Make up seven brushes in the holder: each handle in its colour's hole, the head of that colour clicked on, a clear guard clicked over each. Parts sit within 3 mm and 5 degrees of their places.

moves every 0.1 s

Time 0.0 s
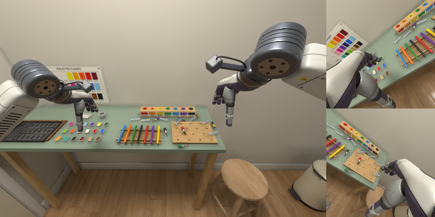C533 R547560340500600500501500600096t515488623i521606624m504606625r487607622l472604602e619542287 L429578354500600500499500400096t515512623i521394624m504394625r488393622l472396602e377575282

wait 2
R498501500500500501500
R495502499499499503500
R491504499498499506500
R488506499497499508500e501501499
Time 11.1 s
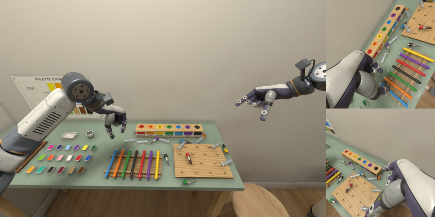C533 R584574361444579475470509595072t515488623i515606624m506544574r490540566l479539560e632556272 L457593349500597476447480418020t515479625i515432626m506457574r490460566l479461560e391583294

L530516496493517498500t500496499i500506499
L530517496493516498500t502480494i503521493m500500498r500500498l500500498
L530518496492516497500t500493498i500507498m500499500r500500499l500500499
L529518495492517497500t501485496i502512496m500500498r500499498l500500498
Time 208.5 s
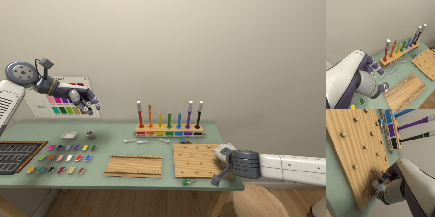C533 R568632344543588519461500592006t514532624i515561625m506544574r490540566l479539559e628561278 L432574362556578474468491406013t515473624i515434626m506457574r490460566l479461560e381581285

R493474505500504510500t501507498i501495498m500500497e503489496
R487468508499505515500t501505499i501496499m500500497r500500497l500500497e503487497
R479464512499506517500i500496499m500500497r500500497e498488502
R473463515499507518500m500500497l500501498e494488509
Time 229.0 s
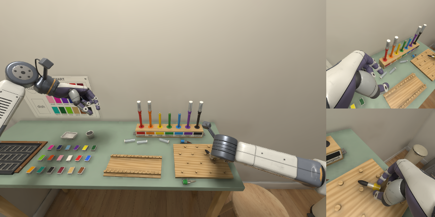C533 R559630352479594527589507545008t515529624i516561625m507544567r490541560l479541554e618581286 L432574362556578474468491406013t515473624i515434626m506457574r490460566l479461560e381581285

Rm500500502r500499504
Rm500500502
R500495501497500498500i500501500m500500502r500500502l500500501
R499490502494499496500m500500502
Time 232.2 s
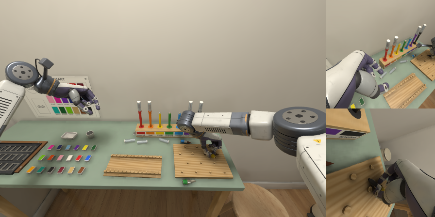C533 R556632357521590463587500549005t515533625i515563626m507543574r491540566l479539559e583557313 L432573362556578474468492406013t515473624i515434626m506457574r490460566l479461560e381581286

Rt500505500i501492499
Rt500505500i501490499
Rt500503499i501491498
R499500499500500501500t501508497i502485495m500500498r500501498l500500498
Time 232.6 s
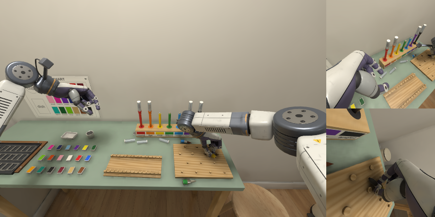C533 R556632357521590463587499549001t515536625i515561628m507543574r491540566l479539559e583557313 L432573362556578474468492406013t515473624i515434626m506457574r490460566l479461560e381581286

R498492499502499502500t502514494i504480492m500500497r500500497
R494482501507499505500t502516494i503482493m500500497l500500497
R489473504512499508500t502513496i502489496m500500497r500500497
R485470506515500510500t501507498i500493498m500500497r500500497l500500498
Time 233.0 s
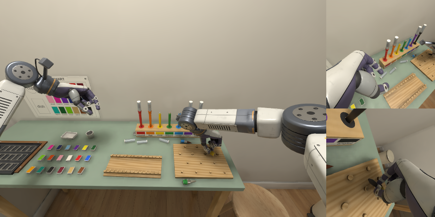C533 R554626357516595471587500550001t515535624i516558626m507544571r491540563l479540556e587553311 L432573362556578474468491406013t515473624i515434626m506457574r490460566l479461560e381580285

R482471507516500510500t501508498i501492498m500500497r500500497l500500498
R479474509516499510500m500500497r499500497l500501498e508484495
R477477510516499511500m500500497l500501498
R477479511517499511500
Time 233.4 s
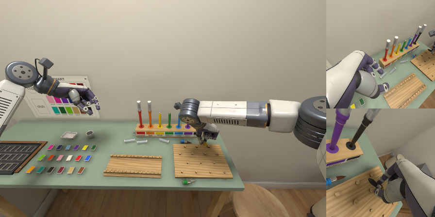C533 R545615362502600494586502551001t515535625i516559627m507544567r490540559l478540554e591547309 L432573362556578474468491406013t515473624i515434626m506457574r490460566l479461560e381580285

R476480511517499511500m500501498r500501499l500501499
R475481511517499511500
R475482512517499511500
R475484512517499511500t502509497r500502499
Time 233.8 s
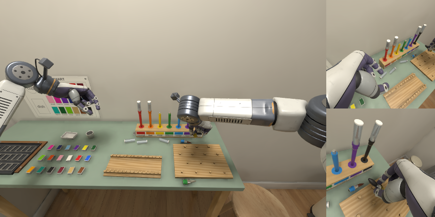C533 R534607368486597519585502552002t515535625i516559627m507545565r490541558l478541553e592546308 L432573362556578474468491406013t515473624i515434626m506457574r490460566l479461560e381581286

R474485513517499511500
R474486513517499511500e496501502
R474487514517499510500e494502503
R473487514517499510500e492503504
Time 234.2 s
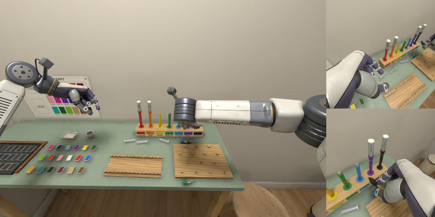C533 R523601374471587541584502554001t516536624i515559627m507545565r490542558l478541553e590547309 L432573362556578474468491406013t515473624i515434626m506457574r490460566l479461560e381580286

R473488515517499511500e490507505
R473489516517499511500e490509505
R474491516517499511500i502490497e491519505
R474492517517499511500e489531506
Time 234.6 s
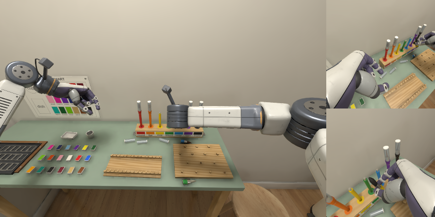C533 R511595381459569559583502556001t516536624i516559627m507545565r490542558l478541553e586551312 L432573362556579474468492406013t515473624i515434626m506457574r490460566l479461560e381580286

R474493519517499511500t501510497i502489496m500500499r500500499l500500499e488539505 Le500499500
R475494521517499511500t501512496i502487495m500500498e487541503
R476498522517499511500t501513496i502486495r500501499l500500499e484544501
R481501521516499510500t501515495i502485494e484542499
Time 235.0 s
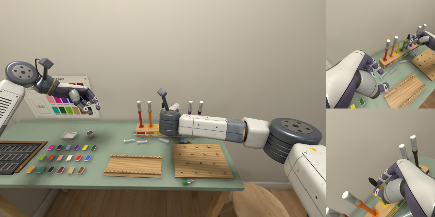C533 R500592390449546572582501557001t516536624i516559626m507545564r490543557l478542552e580568313 L432573362556578474468491406013t515473624i515434626m506457574r490460566l479461560e381580286

R488504518514499508500t502516495i503483494e488535497
R495504512510500505500i503484494r500500499l501500499e493526496
Rm500500499
R500501501501500501500t502513496i501485495
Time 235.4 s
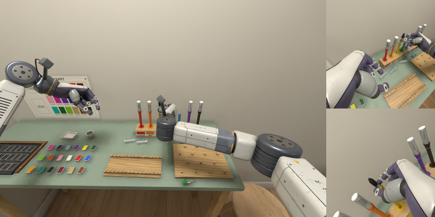C533 R496593396445531577582500558001t515536624i517559626m507545563r490543556l478541551e577579312 L432574362556578474468491406013t515473624i515434626m506457574r490460566l479461560e381580285

Rt501508498i500490497
Rt501507498i500491497m500500501r499500501
Ri501491497l500500501
R500502501496500499500m500500502r500500501e499504499
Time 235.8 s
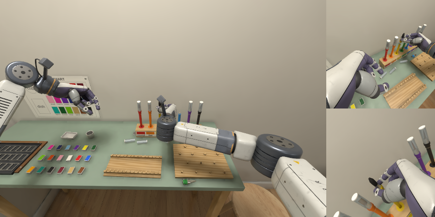C533 R496593396445531577581500558001t515535625i516559626m507545563r490543556l478541551e577579312 L432574362556578474468491406013t515473624i515434626m506457574r490460566l479461560e381580285

R499503501492500498500e495508499
R499505501493500498500
R499506500e496510498
R500506500501500498500e497513497
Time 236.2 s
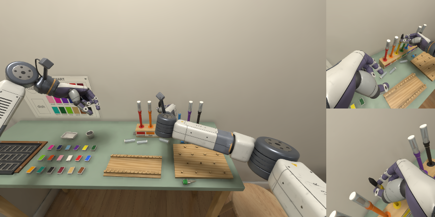C533 R496594396446538575582503558001t515535625i516559626m507545564r490543557l478541552e575582311 L432574362556578474468491406013t515473624i515434626m506457574r490460566l479461560e381581285

R500506500502500497500e497512497
R500504500t501509497
Rt500511497i502489497m500500499
Rt500512496i502488496
